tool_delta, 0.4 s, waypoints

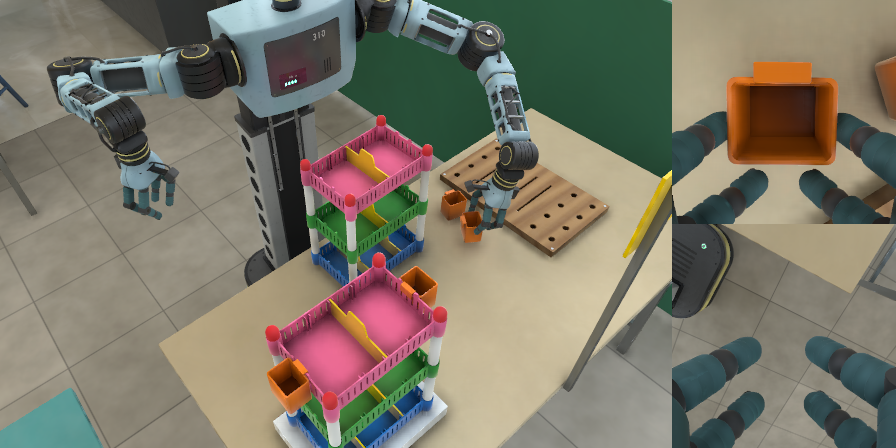R -418 818 822, 0 100 0, -40 0 -92, 23, tips 19 -20 131, 19 20 131, -19 20 131, -19 -20 131. L 323 1083 989, -26 97 -2, -7 0 100, 51, tips 18 32 131, 19 -35 131, -19 -17 129, -19 17 129. Base. Camera 1144, -4 74 68, 100 5 0

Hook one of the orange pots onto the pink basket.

R500500500500500500501t500500500i500500500m500500500r500500500 L578525398505500479485t500488498i500520496m500503499r500496499 B500500500
